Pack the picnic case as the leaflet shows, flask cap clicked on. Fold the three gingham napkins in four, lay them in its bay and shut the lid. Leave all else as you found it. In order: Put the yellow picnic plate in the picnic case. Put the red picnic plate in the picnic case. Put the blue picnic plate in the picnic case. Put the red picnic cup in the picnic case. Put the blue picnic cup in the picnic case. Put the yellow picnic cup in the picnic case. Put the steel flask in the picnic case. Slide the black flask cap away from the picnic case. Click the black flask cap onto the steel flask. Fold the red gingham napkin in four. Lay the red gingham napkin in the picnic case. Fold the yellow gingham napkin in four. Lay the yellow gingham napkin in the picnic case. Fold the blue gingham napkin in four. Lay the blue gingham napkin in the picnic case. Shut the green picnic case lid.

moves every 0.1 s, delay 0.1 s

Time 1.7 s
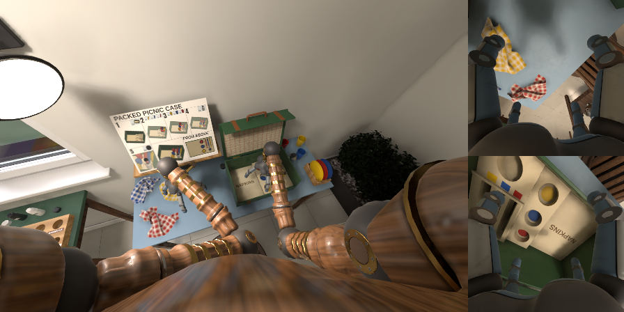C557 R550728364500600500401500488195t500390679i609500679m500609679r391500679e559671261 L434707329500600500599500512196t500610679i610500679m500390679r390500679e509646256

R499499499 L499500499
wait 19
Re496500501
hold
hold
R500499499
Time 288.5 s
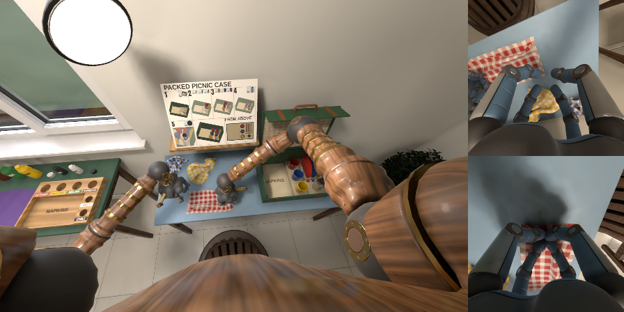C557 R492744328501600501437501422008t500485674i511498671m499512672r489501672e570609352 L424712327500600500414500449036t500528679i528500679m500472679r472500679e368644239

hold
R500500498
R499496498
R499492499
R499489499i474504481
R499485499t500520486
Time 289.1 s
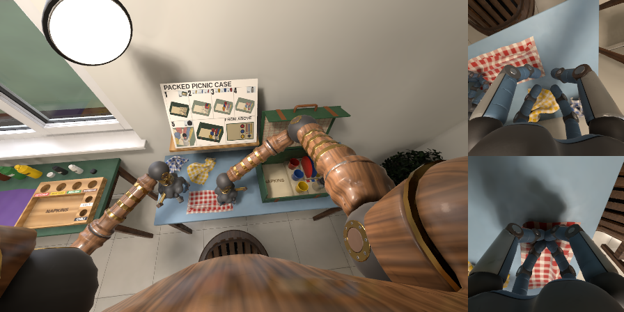C557 R492742328500600500437501422006t500485674i510496671m499511672r489501671e570608352 L425712327500600500414500449036t500528679i528500679m500472679r472500679e368644239

R498482498
R497481498i474504480
R496482499
R496485500m501471478
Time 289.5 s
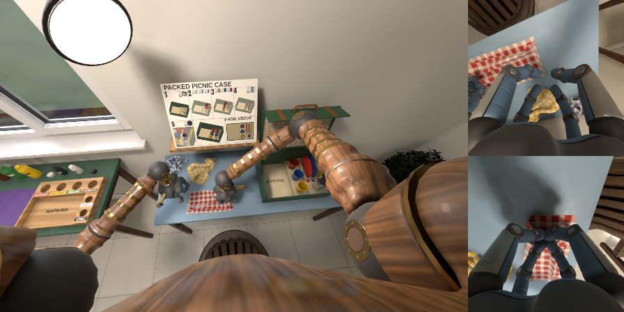C557 R491736327500600500437500422006t500486674i509496671m499511672r489501671e571604354 L425712327500600500414500449036t500528679i528500679m500472679r472500679e368644239

R497487498
R498490498
R499493499
Rr527499479
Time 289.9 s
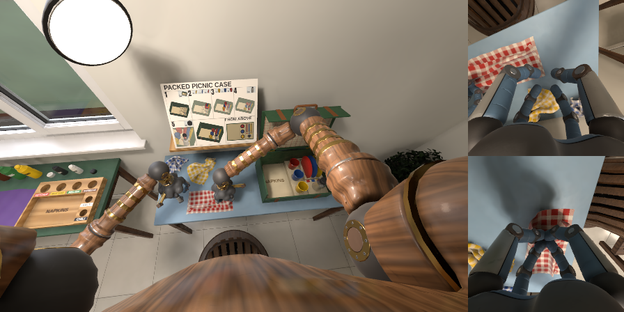C557 R489729327500600500437500422006t500486674i510496671m499511672r489501671e571601355 L425712327500600500414500449036t500528679i528500679m500472679r472500679e368644239

hold
hold
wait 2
R499502499
R496505499e493502500
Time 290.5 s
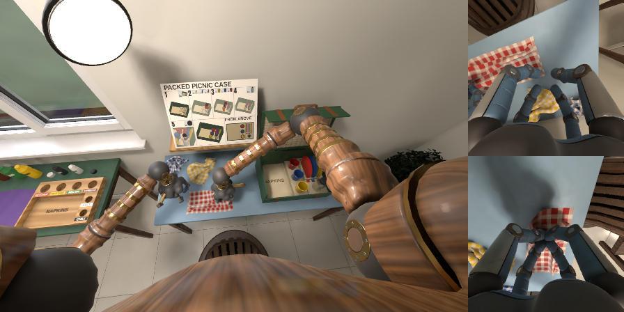C557 R488728327500600500437500422006t500486674i510496671m499511672r489501671e571601356 L425712327500600500414500449036t500528679i528500679m500472679r472500679e368644239

R494508498e490504499
R493510498
R494512498
R495513498
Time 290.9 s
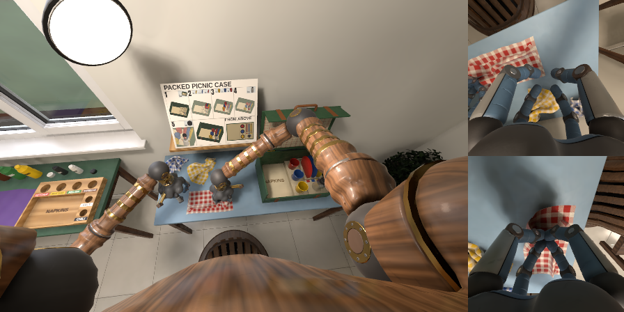C557 R486731327501600500437500422006t500486674i510496671m499511672r489501671e567603355 L425712327500600500414500449036t500528679i528500679m500472679r472500679e368644239

R496513498
R498513499
R499511499
R500508499
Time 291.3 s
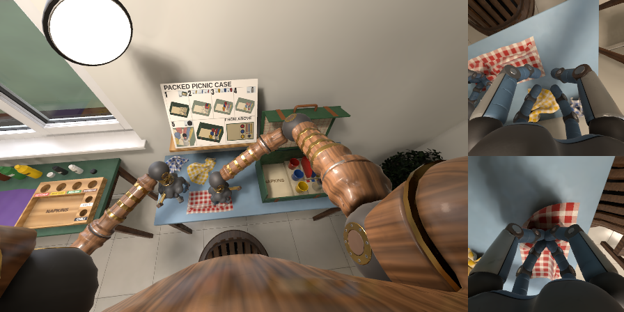C557 R484737327500600500437500422006t500486674i510496671m499511672r489501671e564608353 L425712327500600500414500449036t500528679i528500679m500472679r472500679e368644239

hold
hold
hold
R501500499t500517489i477504483m501475481r524499483
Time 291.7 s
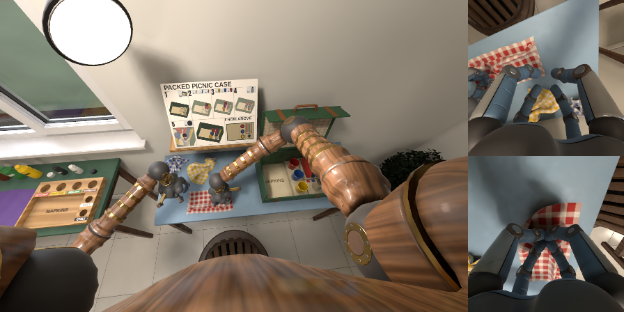C557 R483740326500600500437500422006t500486674i510496671m499511672r489501671e564609352 L425712327500600500414500449036t500528679i528500679m500472679r472500679e368644239

Rt500506496i492504495m501490493r509499495
Rt500492503i511504505m501509504r490499505
Rt500487505i518504507m501516506r483499507
Rt500486506i520504508m500518507r480499508
Rt500493503i512501505m500511504r489500504
Ri504500501m500504501
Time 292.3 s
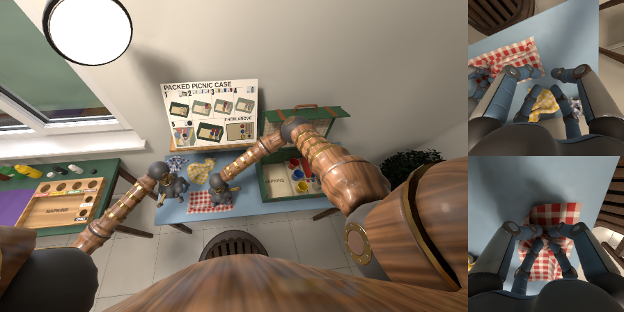C557 R483740326500600500437500422031t500474679i525500678m500524678r476500678e564609352 L425712327500600500414500449036t500528679i528500679m500472679r472500679e368644239

Ri499500500
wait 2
R502496500t500495500i505500500m500505500r495500500
R503493500
R504491499
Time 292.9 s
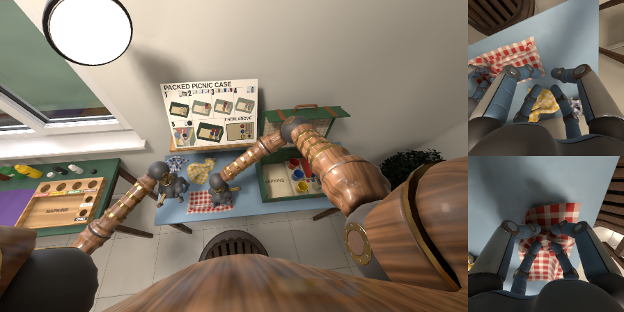C557 R483740327500600500437500422038t500471679i528500679m500528679r471500679e564609352 L425712327500600500414500449036t500528679i528500679m500472679r472500679e368644239

R506490499
R509491501t500500499
R511493501
R512495500
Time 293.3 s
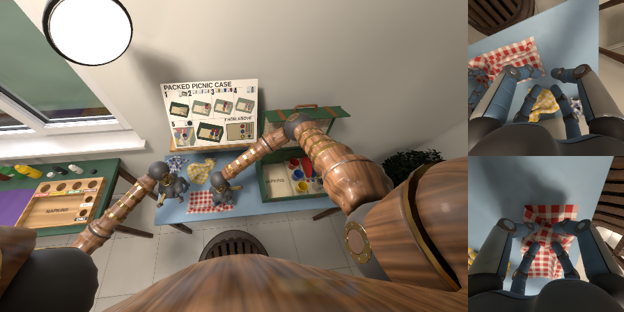C557 R486736327500600500437500422046t500467679i533500679m500532679r467500679e567606354 L425712327500600500414500449036t500528679i528500679m500472679r472500679e368644239

R513497500e508493503
R511498501
R509499501
hold
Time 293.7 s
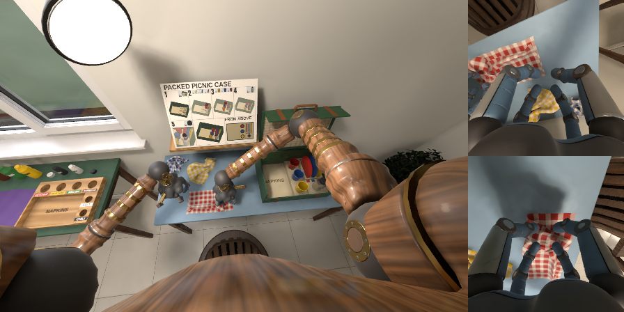C557 R490734327500600500437500422046t500467678i533500679m500532679r467500679e571604355 L425712327500600500414500449036t500528679i528500679m500472679r472500679e368644239

hold
hold
hold
hold
R502501499500500501500
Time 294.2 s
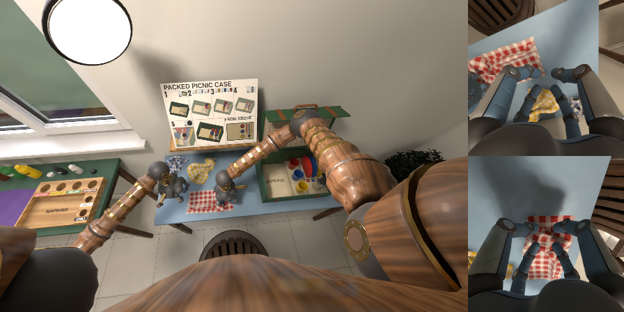C557 R492734327500600500437500422046t500467678i533500679m500532679r467500679e572603355 L425712327500600500414500449036t500528679i528500679m500472679r472500679e368644239

R503503498499500502500
R503505497499500503500
R503506497500500503500
R503507498500500502500
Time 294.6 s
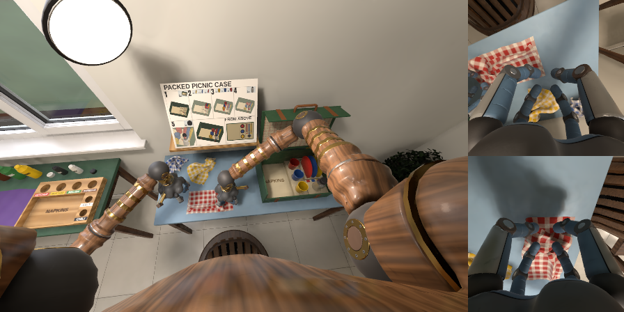C557 R492736327497600499437498422046t500467678i533500679m500532679r467500679e574604354 L425712327500600500414500449036t500528679i528500679m500472679r472500679e368644239

R503508499500500502500
R503509499500500502500
R502509498
R501507498
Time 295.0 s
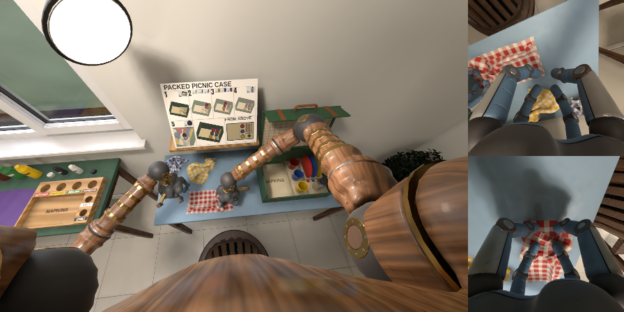C557 R493740326495600499437496422046t500467678i533500679m500532679r467500679e576607352 L425712327500600500414500449036t500528679i528500679m500472679r472500679e368644239

R501505499
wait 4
R501501499
Ri500499500
R501502500
